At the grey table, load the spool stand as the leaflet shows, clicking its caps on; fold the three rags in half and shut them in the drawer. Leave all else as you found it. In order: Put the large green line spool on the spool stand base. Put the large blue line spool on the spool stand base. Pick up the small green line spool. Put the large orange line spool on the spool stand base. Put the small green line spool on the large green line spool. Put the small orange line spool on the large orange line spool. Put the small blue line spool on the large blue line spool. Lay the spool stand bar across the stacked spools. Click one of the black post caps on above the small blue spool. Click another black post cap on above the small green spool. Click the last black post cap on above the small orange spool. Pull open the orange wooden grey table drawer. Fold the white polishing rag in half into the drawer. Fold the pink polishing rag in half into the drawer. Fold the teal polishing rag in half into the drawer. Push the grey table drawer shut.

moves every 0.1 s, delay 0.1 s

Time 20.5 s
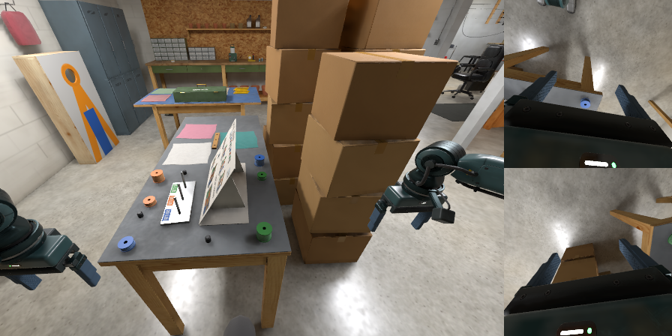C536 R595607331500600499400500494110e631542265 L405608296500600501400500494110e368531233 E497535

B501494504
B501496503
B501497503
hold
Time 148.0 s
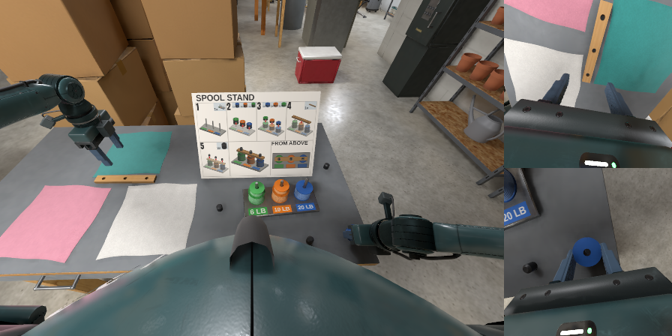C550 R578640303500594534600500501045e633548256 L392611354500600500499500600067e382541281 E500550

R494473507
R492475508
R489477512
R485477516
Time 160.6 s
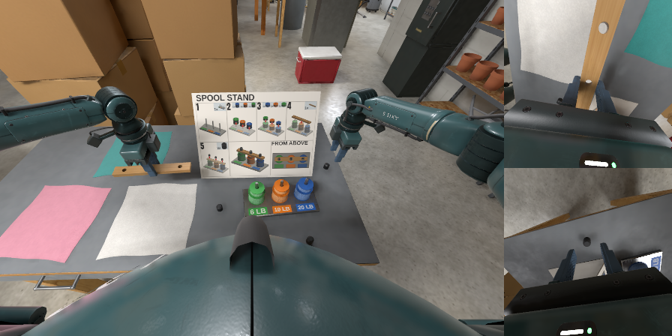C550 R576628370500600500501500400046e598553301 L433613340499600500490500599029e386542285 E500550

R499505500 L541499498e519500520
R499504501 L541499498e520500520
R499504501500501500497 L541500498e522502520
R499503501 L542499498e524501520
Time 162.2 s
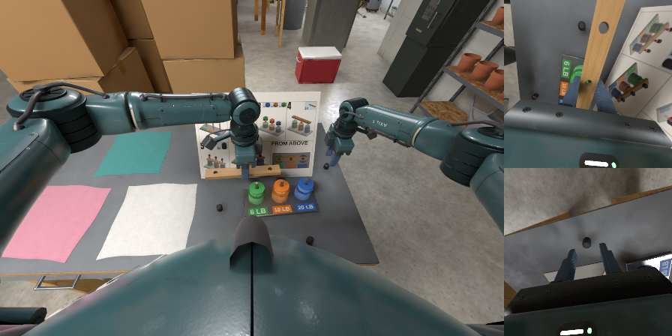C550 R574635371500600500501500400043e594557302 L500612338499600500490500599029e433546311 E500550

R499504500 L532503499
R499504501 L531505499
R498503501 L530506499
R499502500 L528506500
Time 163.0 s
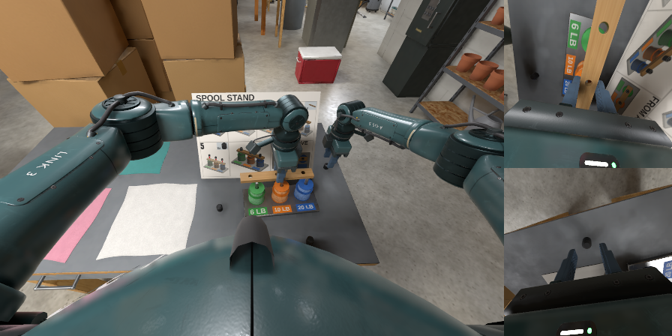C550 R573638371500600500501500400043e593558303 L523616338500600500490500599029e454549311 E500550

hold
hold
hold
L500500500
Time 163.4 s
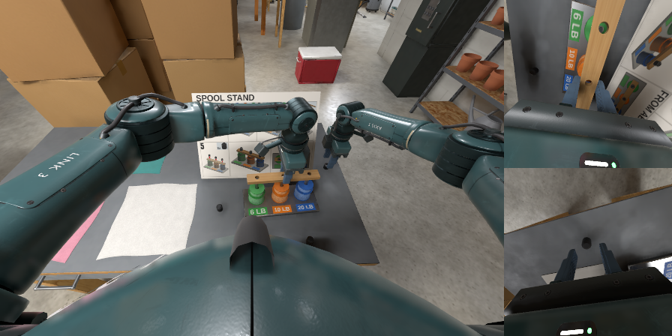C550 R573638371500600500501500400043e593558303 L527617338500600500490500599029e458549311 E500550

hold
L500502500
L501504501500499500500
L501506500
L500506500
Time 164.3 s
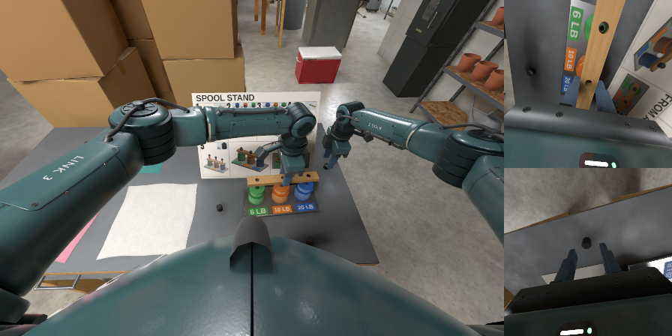C550 R573638371500600500501500400043e593558303 L527621338500600500489500599029e458552310 E500550

L500505500
L500505500
L500506500
L500506500
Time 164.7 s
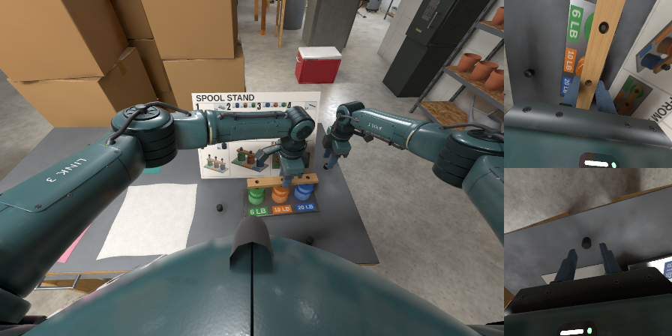C550 R573638371500600500501500400043e593558303 L527623338500600500489500599029e459553310 E500550

L500508500
L500508500
L500508500
L500507500
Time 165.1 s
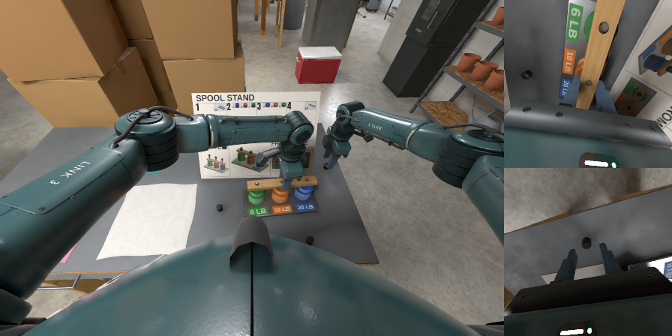C550 R573638371500600500501500400043e593558303 L527626338500600500489500599029e459555309 E500550

L500505500
L500504500
hold
hold
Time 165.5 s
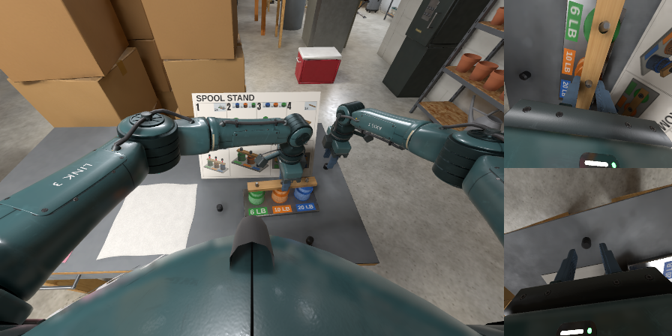C550 R573638371500600500501500400043e593558303 L527627338500600500489500599029e460555309 E500550

L500504500500500500517
hold
hold
hold
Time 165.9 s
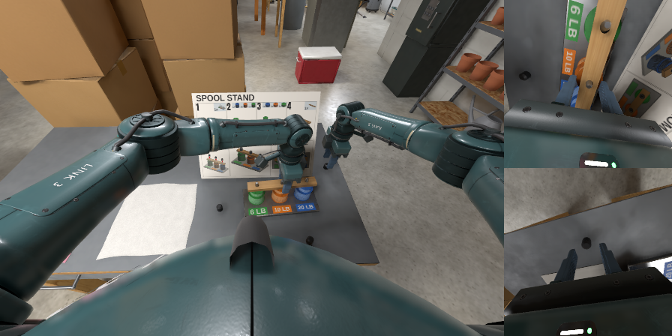C550 R573638371500600500501500400043e593558303 L527628338500600500489500599046e460556309 E500550

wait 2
R500501501 L499490501
R500503501 L499479501
R500503500 L499471501
R500503500 L500472500499501501500e497483503
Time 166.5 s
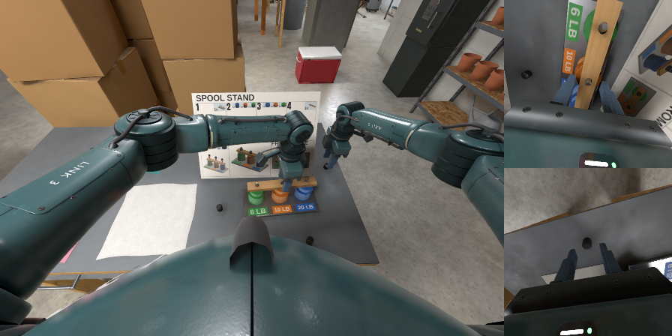C550 R573639371500600500501500400043e592558303 L527622338500600500489500599046e458552310 E500550

R500503500 L499478500e499484503
R499504500500500500497 L497486499e496490502
R499504500500500500497 L489492498
R499504500 L481494496
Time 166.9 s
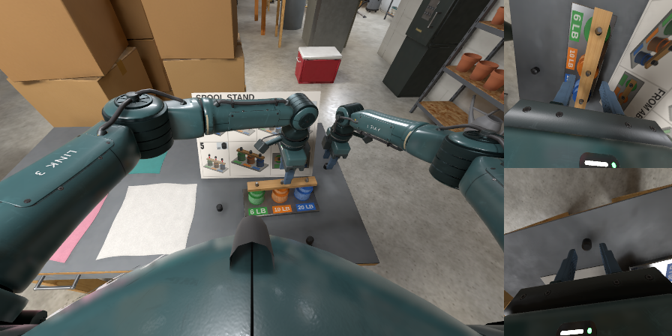C550 R573640371500600500501500400040e591559303 L526614338499600499490500599046e456548311 E500550

R500505500 L471496494
R500504501 L464496492
R500504501 L458497491
R499504500 L456498490500500500500e455494498
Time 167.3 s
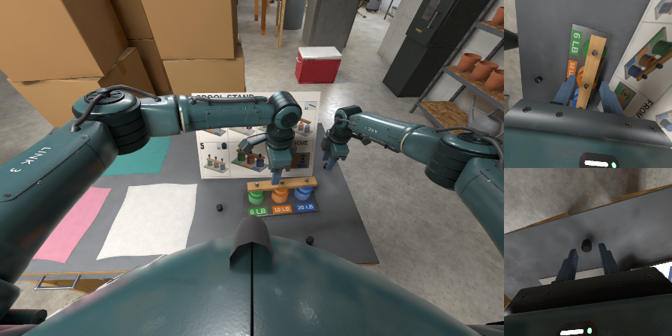C550 R573642371500600500501500400040e590560303 L515613335499600500490500599046e445547312 E500550

R500505500 L458499491
R500505500 L463500492
R500505500 L467504493
R499505500 L471509493
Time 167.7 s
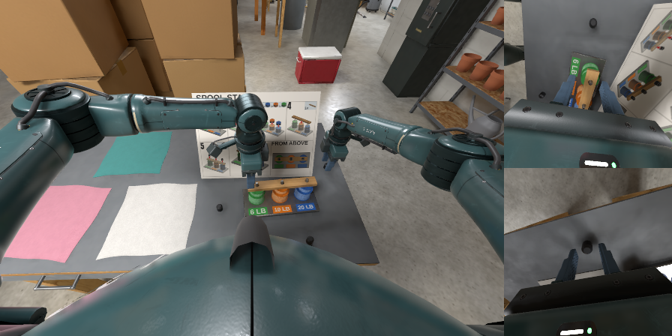C550 R573644371500600500501500400040e589561303 L497612331500600500490500599046e424545309 E500550

R500504500 L474514494
R500504500 L476518494
R500504501 L477522495
R499504501 L479524495
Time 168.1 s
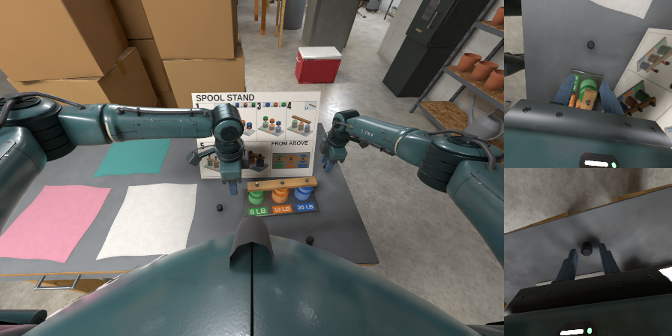C550 R573645371500600500501500400040e588562303 L487617329500600500490500599046e417547307 E500550

R500503500 L481525496
R500504500 L483525496
R500503500 L485524497e491507494
R499503500 L487522497
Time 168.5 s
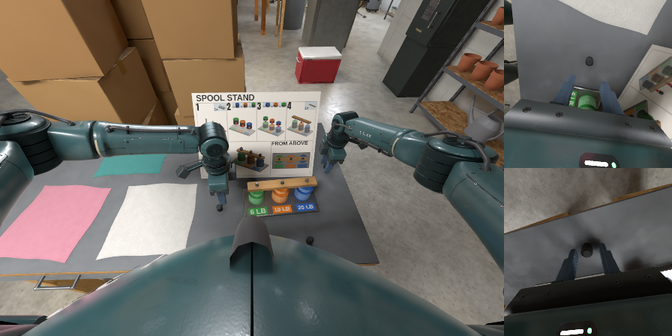C550 R573647371500600500501500400040e587563303 L479627327500600499490501599046e411552303 E500550

L492514499
hold
hold
hold
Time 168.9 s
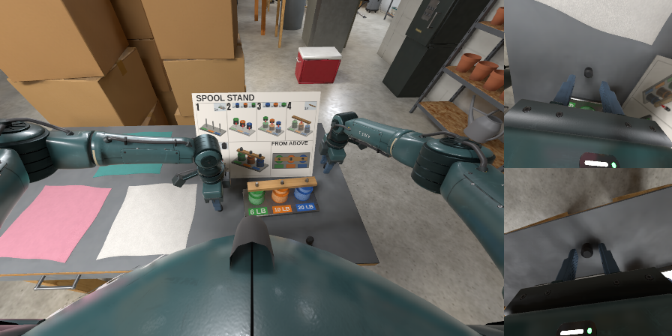C550 R573647372500600500501500400040e587563304 L475634326499600499490500599046e409554302 E500550

hold
R500500500 L501506500500500500493
R500499500 L502512500
R501497500 L501517500
R502496500 L501517501
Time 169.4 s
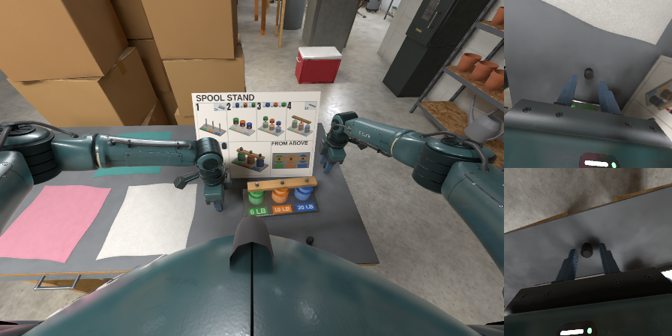C550 R573647371500600500501500400040e587563303 L476637326499600499490501599039e410555302 E500550

R503497500 L501517501
R503499500 L501516500
L500513500
L500510500
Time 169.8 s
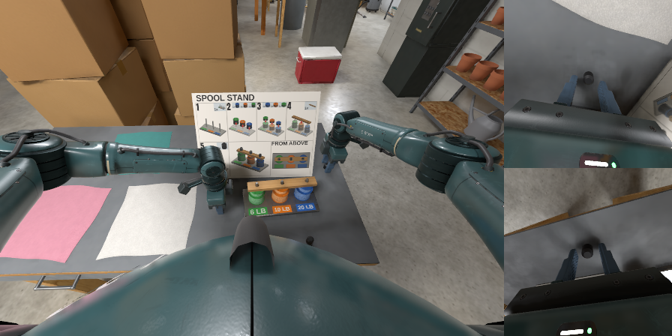C550 R574646371500600500501500400040e588562303 L476643326499600499490501599039e412559302 E500550

L500506500
L500503500
hold
hold
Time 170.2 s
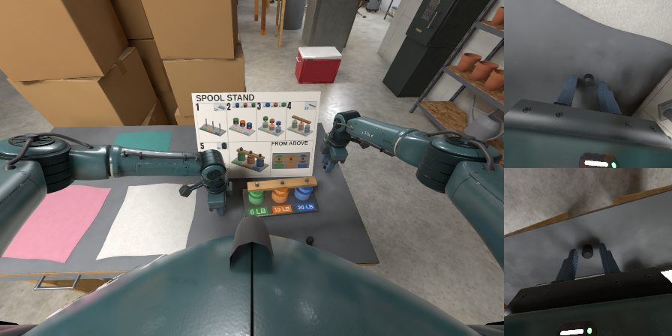C550 R574646371500600500501500400040e588562303 L476646326499600499490500599039e412561301 E500550

R500500500499500500461 L500500500500500500461
hold
hold
hold
hold
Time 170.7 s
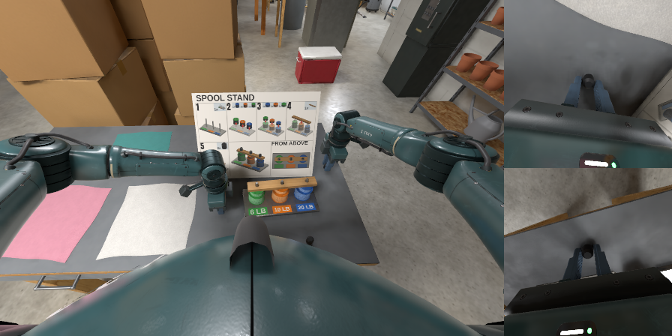C550 R574646371500600499501499400019e587562303 L476646326499600499490500599020e412561301 E500550

hold
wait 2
R502492500 L500493500
R504483499501500500500 L500486500
R505477498 L501481501
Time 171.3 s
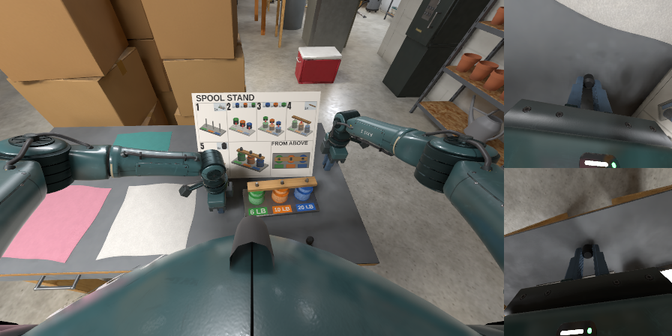C550 R574645371500600499501499400019e588562303 L476645326499600499490501600019e412560301 E500550

R504477496 L501481500
R503477495 L502480501e496487502
R502476493 L502479501500500499500e497488502
R501475491 L503478501e498489502
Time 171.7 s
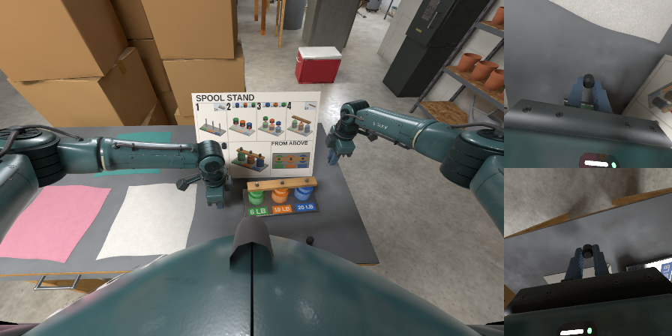C550 R576635370500600500501500400019e596557301 L477637326500600500490500599019e411556302 E500550

R499474488 L503478501e499490502
R495473483500500501500 L505477502e500488503
R493473479 L507476503
R491474476 L511474504
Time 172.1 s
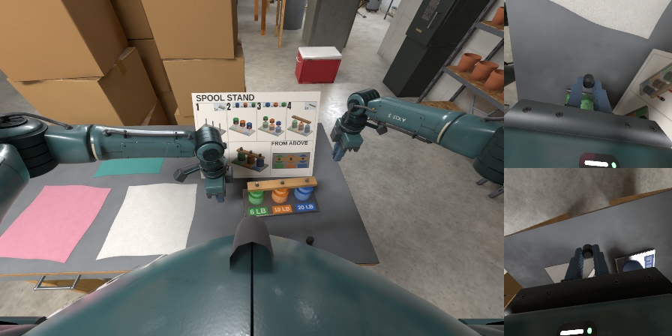C550 R575625365500600501501501400019e604551298 L478628327500600500490500599019e410551303 E500550

R490477475 L515474505
R488484476 L517477505
R487490478e509492493 L519480505
R485495481 L520485505
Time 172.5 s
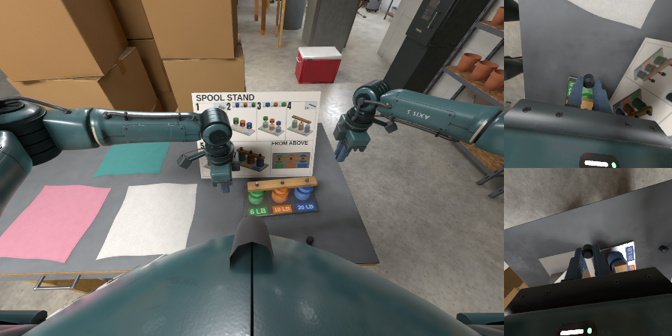C550 R571615355500600501501501400019e612546292 L484617329500600500490500599019e414547306 E500550

R482498483 L519491506501500500500
R479500483 L520497506
R477499484 L520499506
R475499486 L520500505
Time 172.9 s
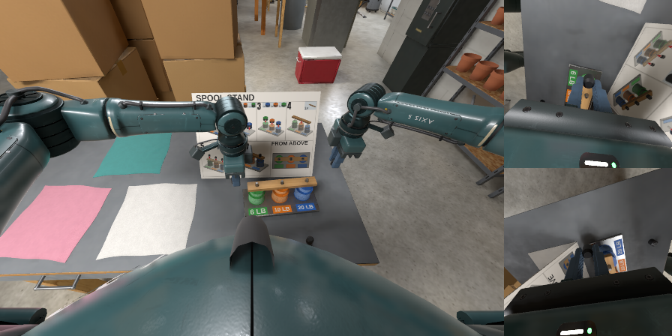C550 R564614347500600501501501400019e613545291 L492613331500600500490500599019e421546308 E500550

R474500488 L520501505
R473500488 L521501505
R474500489 L520501505
R475499491 L519501505e521498504
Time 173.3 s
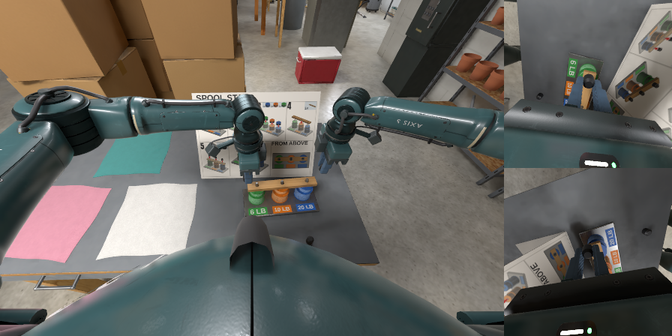C550 R553614341500600500501500400019e609546294 L501613334500600500490500599019e432547311 E500550

R478500492 L517501504
R486500495 L511500503
hold
L500500500
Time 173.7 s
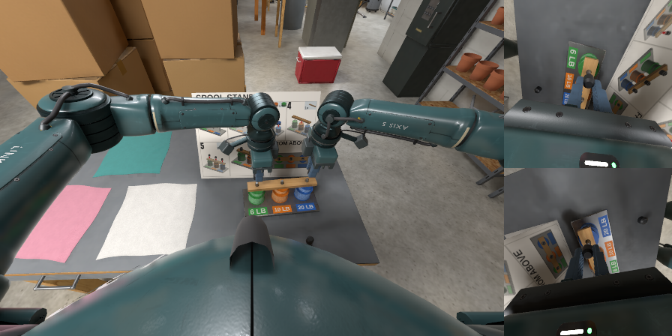C550 R545613339500600500501500400019e607547296 L507613335500600500490500599019e436546312 E500550

hold
hold
R499503500
R499506500
R499508499
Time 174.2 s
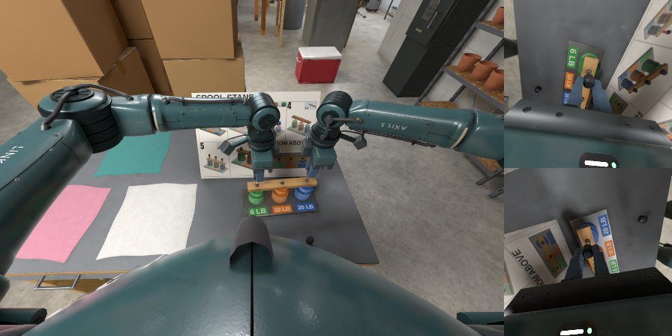C550 R545614339500600500501500400019e607547297 L507613335500600500490500599019e436546312 E500550

R500509500
R500508500
R500508500
R500506500
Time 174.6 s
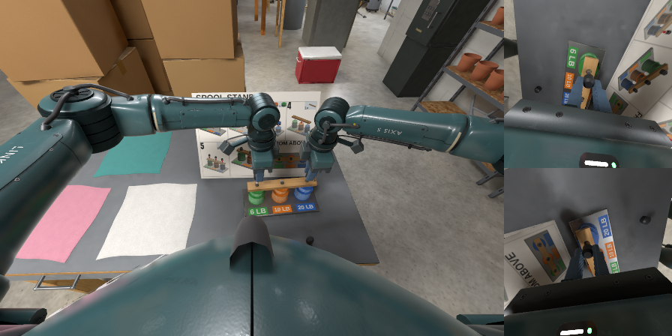C550 R545618338500600500501500400019e606549297 L507613335500600500490500599019e436546312 E500550

R500505500
R500504500
R500504500
R500504500
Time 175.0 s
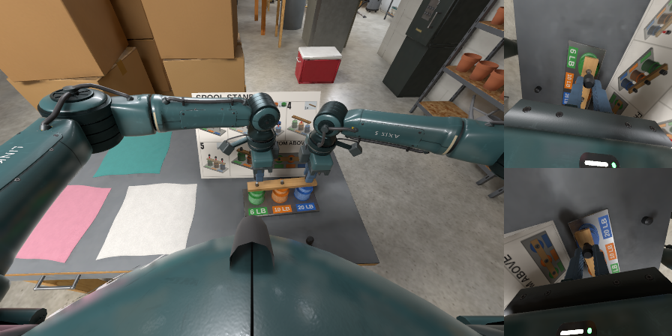C550 R545620338500600500501500400019e606549297 L507613335500600500490500599019e436546312 E500550

R500504500e499498501
R500503500
R500503500
R500504500
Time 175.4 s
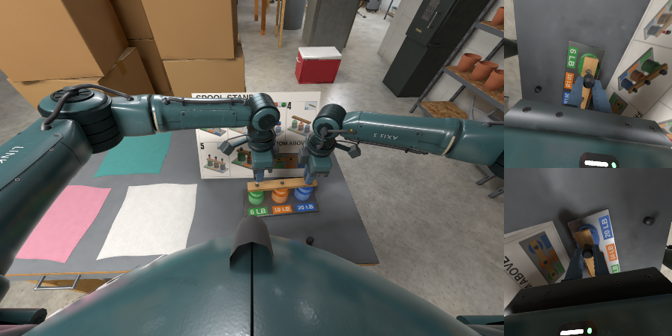C550 R545621338500600500501500400019e606549297 L507614335500600500490500599019e436546312 E500550

R500504500
R500504500
R500503500
R500504500
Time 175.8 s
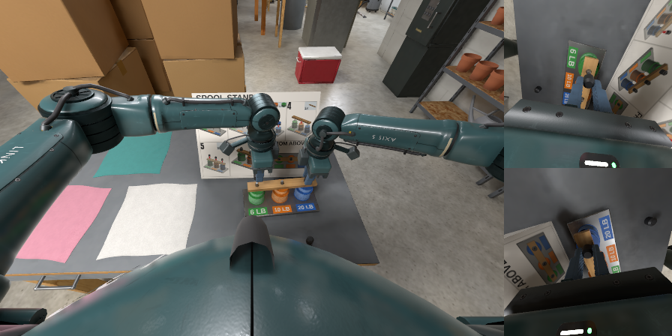C550 R545623339500600500501500400019e605550297 L507614335500600500490500599019e436546312 E500550

R500504500
hold
R501505500
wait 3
R501506499
R501507499
hold
hold
R501508499
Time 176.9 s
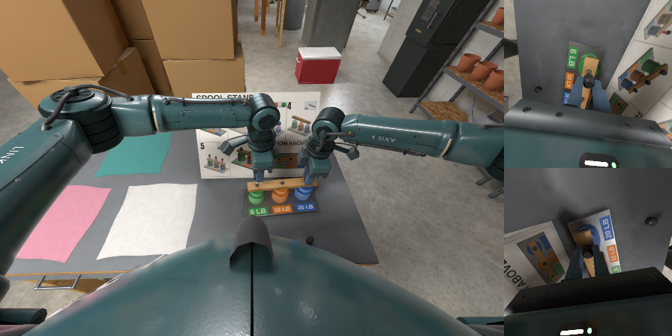C550 R545623339500600501501501400019e605550297 L507614335500600501490499599019e437546312 E500550

R501509499
hold
R501509500
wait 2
R501510500
R501511500
R501512500
hold
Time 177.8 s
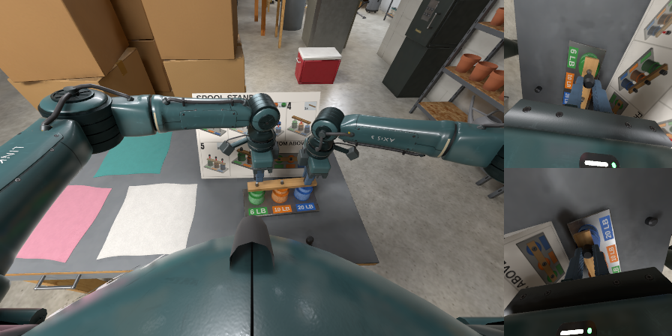C550 R545623339500600501501501400019e605551298 L507614336500600501490499599019e437546312 E500550

hold
R501513500
R501514500
R501515500
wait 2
R501512499
R501509499
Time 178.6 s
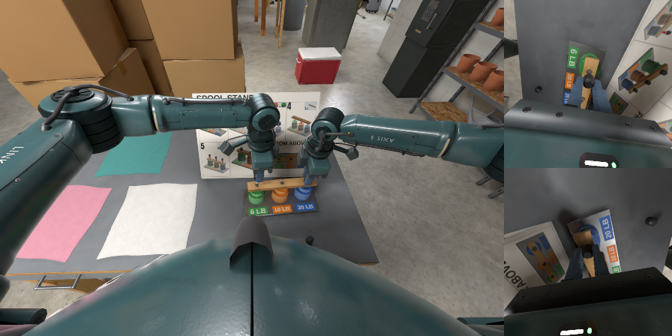C550 R545623339500600501501501400019e605551298 L507613336500600501490499599019e437546312 E500550

R501506499
R501503500
R501501500
R501499500
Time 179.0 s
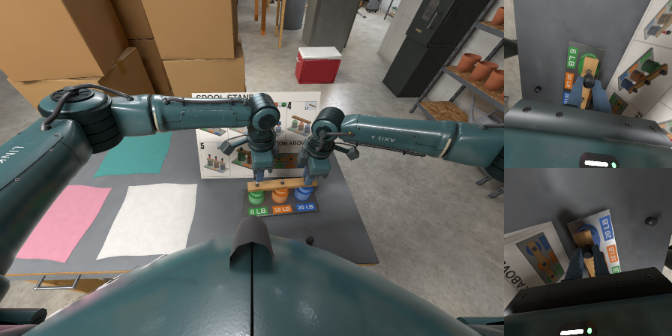C550 R545623339500600500501500400019e605551297 L507613335500600500490500599019e436546312 E500550

R501498500
R501497500
hold
R501496500
hold
hold
R501496500500500500521
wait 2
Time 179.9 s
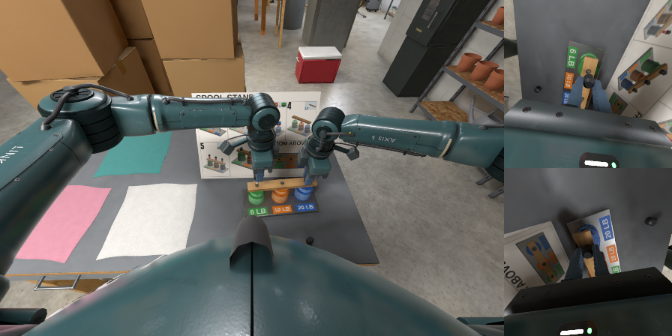C551 R545623338500600500501500400022e605550297 L507614335500600500490500599019e436546312 E500550

hold
hold
hold
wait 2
R500487499 L499503500
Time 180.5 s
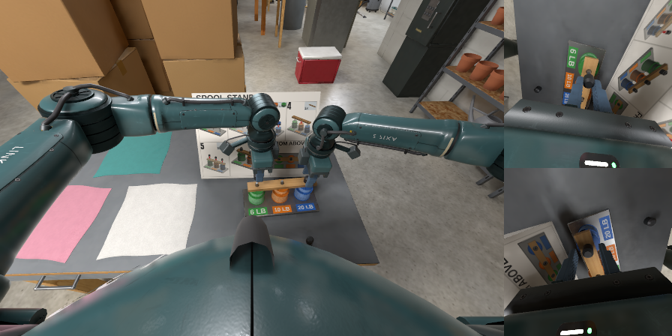C550 R545622339500600500501500400040e605550297 L507614335500600500490500599019e436546312 E500550

R500475499 L499506500
R501475499500499500500 L499509500
R501485498499496500500 L500509500
R501494497500492500500 L500509500
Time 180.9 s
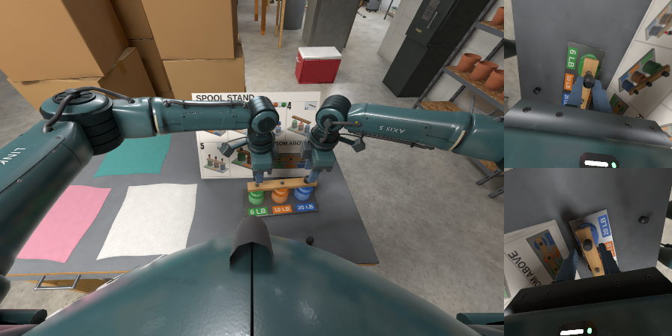C550 R545615338500600500501500400040e607547297 L507616335500600500490500599019e436547312 E500550

R502498495500489500500 L500508500
R502500492500488500500 L500506500
R502500490500487500500 L500505500
R502501488500486499500 L500504500
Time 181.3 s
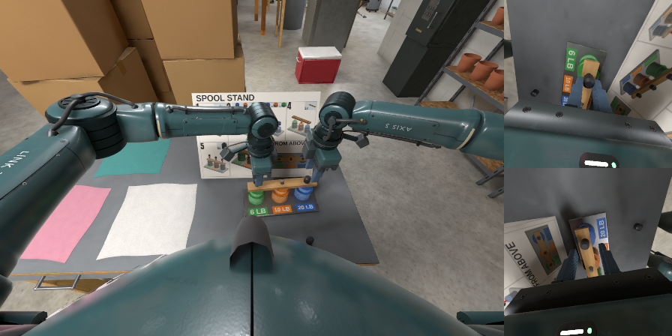C550 R546613336500600500515500401040e608546295 L507619335500600500490500599019e437549311 E500550

R502501486500485499500 L500504500
R503500485500485500500 L500504500
R503500484500485500500 L500504500
R502500482500485500500 L500503500
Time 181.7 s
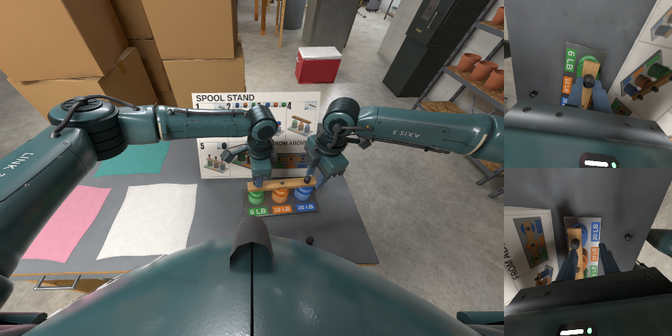C550 R547613330500600500538500407040e612546292 L507621335500600501490500599019e437550311 E500550

R501500482499484500503e507497494 L500504500
R501500482499484500500e507496494 L500504500
R501500483500484500500e507495494 L500504500
R500501484500484500500e505499495 L499504500
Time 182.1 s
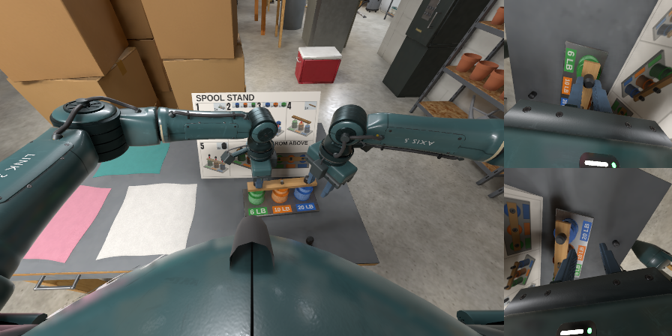C550 R548613322500600500558500418043e615544290 L507622335500600500490500599019e437551311 E500550

R500502485500484500500e505500495 L499504500
R500503485500484500500 L499504500
R499505486500484500500 L499505500
R499508486500484499500 L499506500
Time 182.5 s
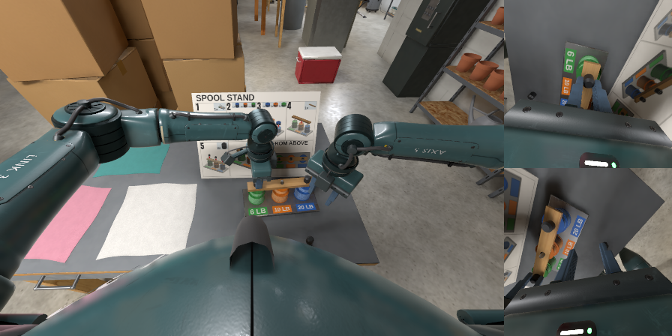C550 R548614316500600500575500434043e616545288 L507623336500600501490499599019e437551311 E500550

R499509487500484499500 L499507500
R499511487500484500500 L499508500
R498512487499485500500 L499510500
R498513488500485500500 L499510500
